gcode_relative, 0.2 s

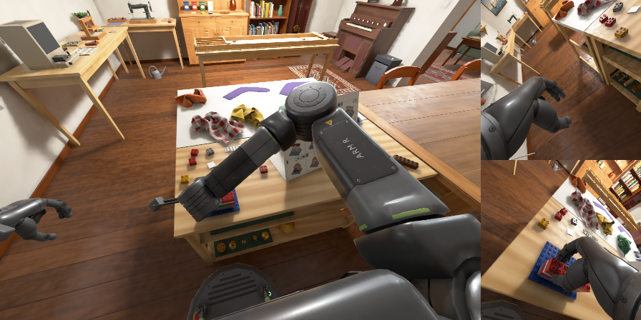R 379 38 73, 0 0 -100, 100 -5 0, 25, tips 14 23 124, 24 63 125, 6 64 124, -10 43 56, -22 42 51. L 360 431 132, 0 0 -100, -100 9 0, 42, tips 15 -18 124, 24 -75 125, 7 -75 126, -10 -41 66, -21 -39 60. Base. Head -13 46. Camera 94 -16 587, 64 -16 -75, -23 -97 1

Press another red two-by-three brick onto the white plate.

T1 G91 G1 X0.4 Y0.8 Z-3.5 A0.0 B0.0 C0.0 S10.1
